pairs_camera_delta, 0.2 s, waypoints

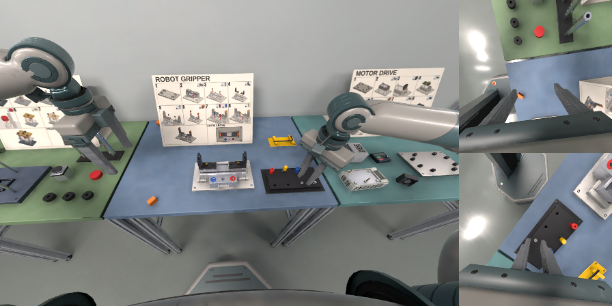R 267 85 535, 0 68 73, -54 -62 57, 27. L -339 10 472, 0 68 74, -5 -74 67, 99. Base. Camera 513, 0 -67 -74

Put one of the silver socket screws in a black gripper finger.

R: position x=+0 y=+0 z=+0 rotation rx=+0.0 ry=-0.1 rz=-0.3 | L: position x=+0 y=+0 z=+0 rotation rx=+0.0 ry=+0.0 rz=+0.0 | base forward=+0 left=+0 turn_left=+0.0
